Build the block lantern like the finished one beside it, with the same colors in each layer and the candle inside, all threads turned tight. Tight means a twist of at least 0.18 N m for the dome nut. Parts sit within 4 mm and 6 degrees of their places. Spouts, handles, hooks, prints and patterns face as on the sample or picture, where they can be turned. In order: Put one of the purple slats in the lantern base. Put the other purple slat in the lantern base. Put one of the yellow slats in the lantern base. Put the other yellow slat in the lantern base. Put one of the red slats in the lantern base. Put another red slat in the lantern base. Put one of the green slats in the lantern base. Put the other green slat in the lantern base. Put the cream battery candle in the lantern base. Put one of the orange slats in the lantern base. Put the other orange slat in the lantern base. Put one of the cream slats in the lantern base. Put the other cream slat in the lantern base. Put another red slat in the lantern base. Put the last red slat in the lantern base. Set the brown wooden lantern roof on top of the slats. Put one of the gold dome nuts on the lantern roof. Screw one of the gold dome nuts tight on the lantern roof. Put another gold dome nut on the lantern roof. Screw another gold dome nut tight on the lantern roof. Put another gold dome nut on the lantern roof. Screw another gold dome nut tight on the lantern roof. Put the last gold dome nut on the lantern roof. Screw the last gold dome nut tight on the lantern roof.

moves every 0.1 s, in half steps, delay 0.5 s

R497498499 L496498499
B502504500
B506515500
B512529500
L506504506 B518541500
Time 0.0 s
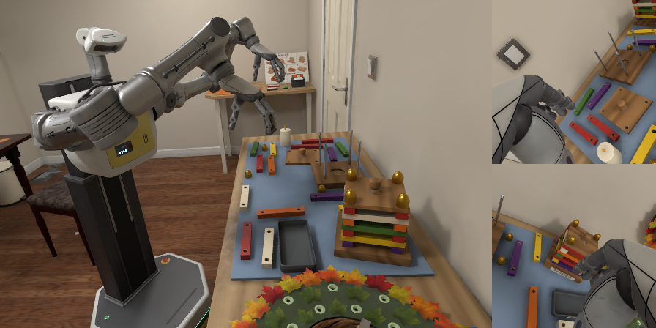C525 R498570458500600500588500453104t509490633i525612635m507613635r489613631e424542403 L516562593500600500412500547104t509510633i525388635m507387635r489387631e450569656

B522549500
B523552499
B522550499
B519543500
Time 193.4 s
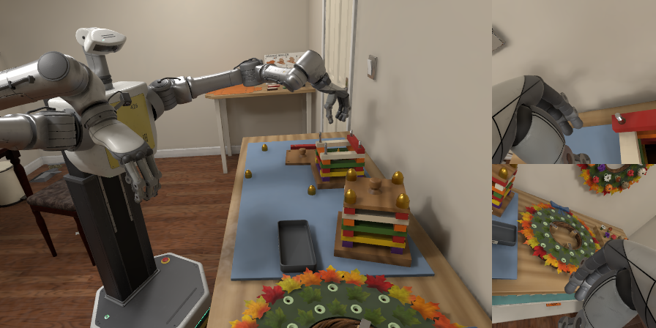C525 R441576389500600500579500439030t515528634i525573635m507574635r489574632e338533376 L575593531500600499411500454033t515474634i525425635m507425635r488424631e501554593

L478534557501462502500e495494515
L478534557501462502500e496492512
L478538557501464502500e493490515
L479542559501464502500e493494515
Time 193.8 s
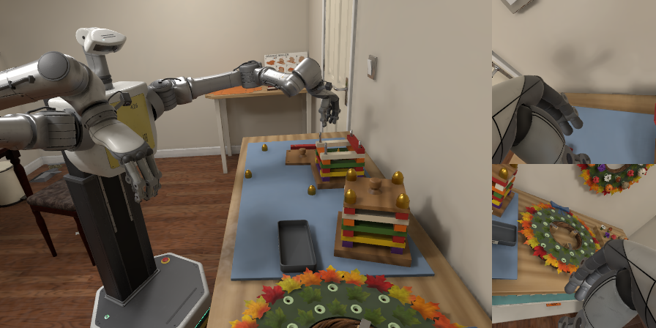C525 R441577389500600500579500439030t515528634i525573635m507574635r489574632e338533376 L571600544500600500428500431033t515474634i525425635m507425635r488424631e499557598

L479542561500462500500e493494515
L478546563500462500500e492496518
L478550561501466502500e495510515
L479550554501472502500e495516515
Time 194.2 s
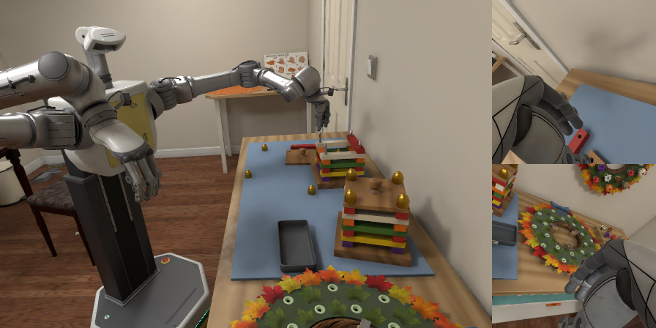C525 R441576389500600500579500439030t515528634i525573635m507574635r489574632e338532376 L567608556500600499450500413033t515474634i525425635m507425635r488424631e498557603

L486542539500480500500
L491530522500490500500
L493516511
hold
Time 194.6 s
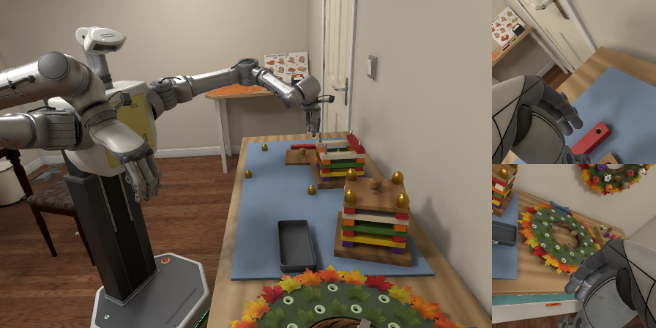C525 R441576389500600500579500439030t515528634i525573635m507574635r489574632e338533376 L562618569500600499476499403033t515474634i525425635m507425635r488424631e495555608

hold
hold
hold
L496508499
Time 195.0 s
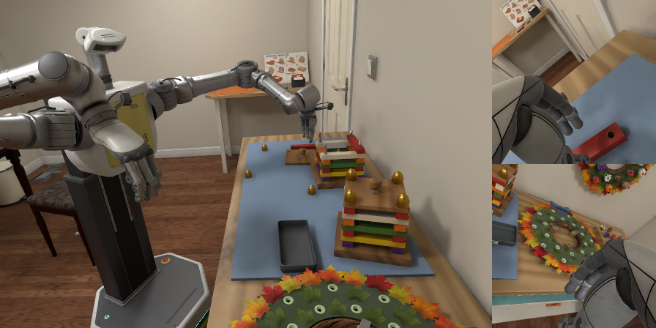C525 R441576389500600500579500439030t515528634i525573635m507574635r489574632e338533376 L560627576500600499488499401033t515474634i525425635m507425635r488424631e494558612

L494520500500502500500
L494526500
L496526499t500498500i500502500m500501500r500502500
L497524499t501494500i500505500m500505500r500505500
L498520501i500505500r500505500
L498512501t501495500i500505500m500505500r500505500
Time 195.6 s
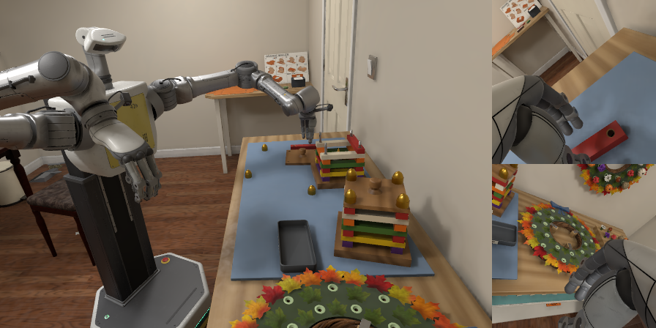C525 R441577389500600500579500439030t515528634i525573635m507574635r489574632e338533376 L559629576500600500488499401033t515474634i525425635m507425635r488424631e494559612

Lt501496500i500505500m500505500r500505500
Lt500501500i500501500m500505500r500505500
Lt500495499i499503499m500500499r500501500
Lt501485496i499507498m500501499r500502499
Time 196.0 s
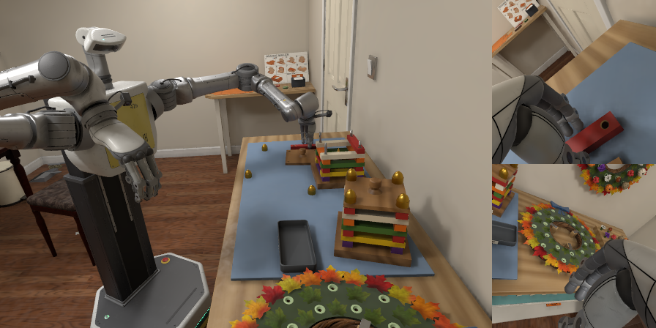C525 R441577389500600500579500439030t515528634i525573635m507574635r489574632e338533376 L559634576499600500487500401024t515469634i525429635m507429635r488428631e494562612

Lt502477492i499510496m500503498r500503499
L498496501t502478492i499511496m500505498
L498484501t502479493i499513496m500506498
L498466501500502500500t502480493
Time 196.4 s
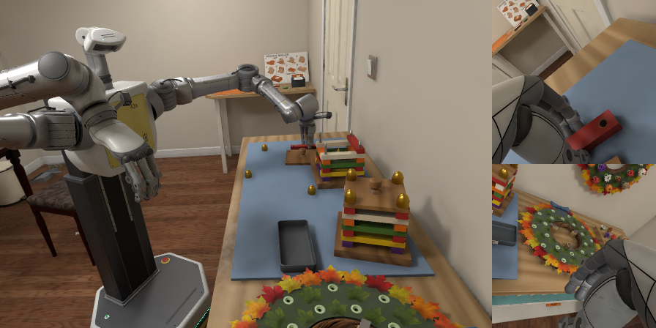C525 R441576389500600500579500439030t515528634i525573635m507574635r489574632e338533376 L559635576500600500487499401022t515470635i525431636m507432636r488433632e494562612

L498442494500510500500t502480493
L497424486500520500500t502479493i498513496
L497416474500528500500t502479493
L496420461500534500500t502479493e497462497
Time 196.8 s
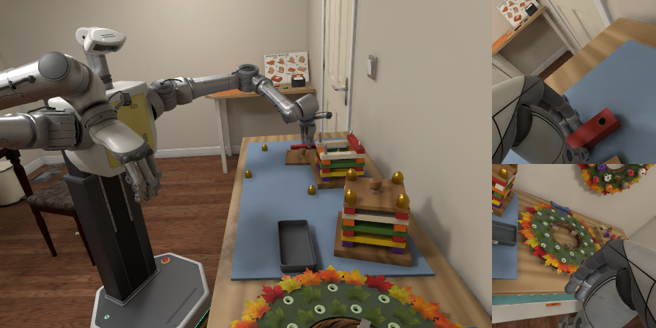C525 R441577389500600500579500439030t515528634i525573635m507574635r489574632e338533376 L559635576499600500487499401019t516466634i525431635m507431635r488432632e494562612

L497428452500538500500t502479493
L499438449500538500500t502479493
L500448447500538500500t502479493r500504498
L499454443499538498500t502479493
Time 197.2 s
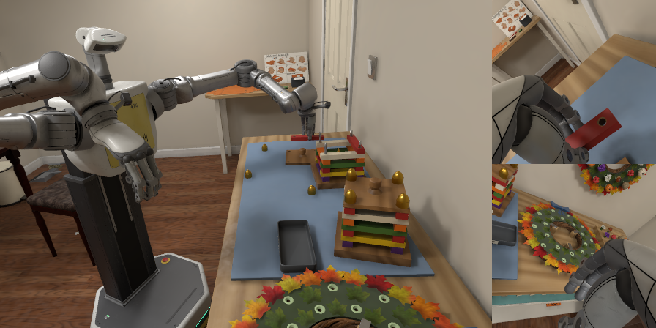C525 R441576389500600500579500439030t515528634i525573635m507574635r489574632e338533376 L559622574500600500477499403019t516466634i525432635m507431635r488432632e493558613

L497458444499538498500t502479493
L497462444500538500500t502479493r500503499
L498466441500538500500t502479493
L497468439498538501500t502479493
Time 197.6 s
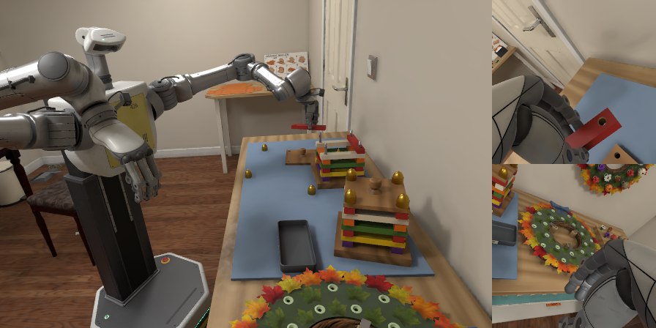C525 R441577389500600500579500439030t515528634i525573635m507574635r489574632e338533376 L559606562499600500448500415019t516467634i525432635m507431635r488432632e493550612

L497470439498538501500t501479493
L497472439499538498500t501479493e507488478
L498474437499536498500t501479493
L498476435498536501500t501479493
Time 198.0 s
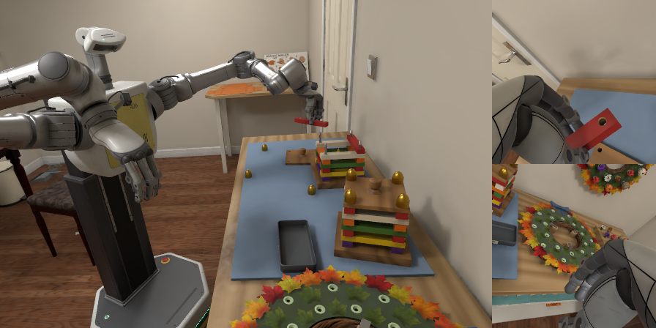C525 R441576389500600500579500439030t515528634i525573635m507574635r489574632e338533376 L559599551500600501428500430019t516467634i525432635m507432635r488432631e493548610

L497478433498538501500t501479493
L498478430497538499500t501479493
L499480426499538498500t501479493
L497484420500538500500t501479493
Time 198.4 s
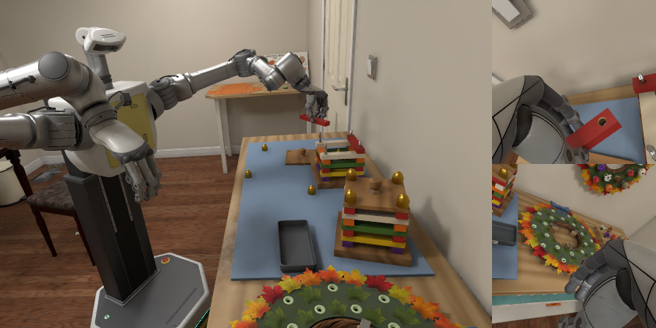C525 R441576389500600500579500439030t515528634i525573635m507574635r489574632e338533376 L559592535500600501410500456019t516467634i525432635m507431635r488432631e495545605

L497490420498534501500t501479493e515500452
L498496424497530499500t501479493m499506498e513500453
L497504444499520498500t501479493
L497512467499510498500t501479493
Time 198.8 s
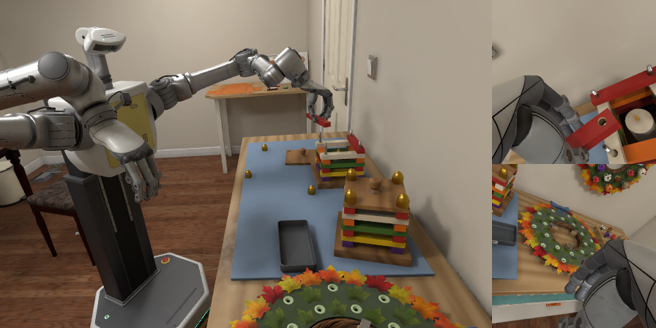C525 R441577389500600500579500439030t515528634i525573635m507574635r489574632e338533376 L559588522500600500402500480019t516467634i525432635m507431635r488432631e497545600

L499508485t501479493
L499502498498500501500t501479493
Lt501479493
Lt501479493
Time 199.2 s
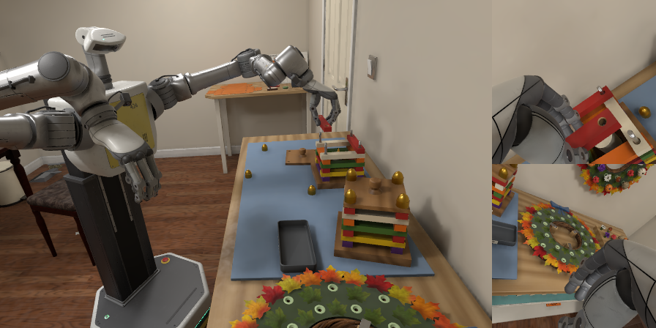C525 R441577389500600500579500439030t515528634i525573635m507574635r489574632e338533376 L558587504500600501400500506019t516467634i525432635m506432635r488432631e500545589

Lt501479493
Lt501479493
L496506501t501479493
L492516503500502500500t501479493
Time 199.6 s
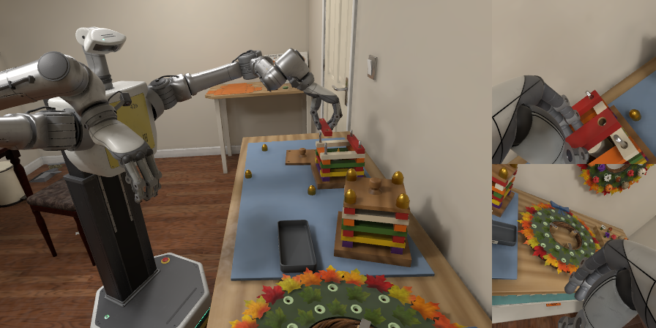C525 R441577389500600500579500439030t515528634i525573635m507574635r489574632e338533376 L559588501500600500400500507019t516467634i525432635m506432635r488432631e500546588

L492524503t501479493
L497526503t501480493
L499526503t500480493
L499522503t500480493
L496516501t500479493
L496516501t500479493
